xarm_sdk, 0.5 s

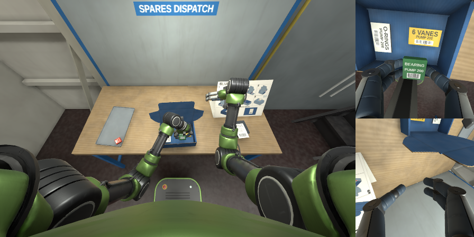R 614 -211 1087, 39 53 -75, -23 85 48, 37, tips 0 -28 145, 12 26 146, -12 26 146. L 430 -34 915, 1 3 -100, 5 -100 -3, 40, tips 0 28 145, 12 -29 146, -12 -29 147. Base. Head 0 58. Camera 103 -2 1668, 53 0 -85, 0 -100 0
right.set_servo_cartesian([613.8, -211.5, 1087.1, 147.5, 26.6, 179.0])
right.set_gripper_position(247)
right.move_thumb(0.0, -27.9, 145.5)
right.move_index(11.5, 25.8, 146.0)
right.move_middle(-11.5, 25.9, 146.3)
left.set_servo_cartesian([430.4, -34.1, 914.7, -178.4, -0.6, 2.9])
left.set_gripper_position(270)
left.move_thumb(0.0, 27.8, 144.8)
left.move_index(11.5, -29.4, 146.3)
left.move_middle(-11.5, -29.3, 146.6)
base.move(0.0, 0.0, 0.0)
head.move(0.1, 57.9)

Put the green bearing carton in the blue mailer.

right.set_servo_cartesian([613.4, -210.9, 1087.5, 147.5, 26.7, 179.1])
right.set_gripper_position(250)
right.move_index(11.5, 25.2, 146.2)
right.move_middle(-11.5, 25.9, 146.2)
left.set_servo_cartesian([431.6, -47.3, 821.4, -179.8, 0.1, 3.4])
left.set_gripper_position(169)
left.move_thumb(0.0, 6.7, 137.7)
left.move_index(11.5, -12.8, 141.9)
left.move_middle(-11.5, -10.4, 141.5)
base.move(-0.1, 0.1, 0.0)
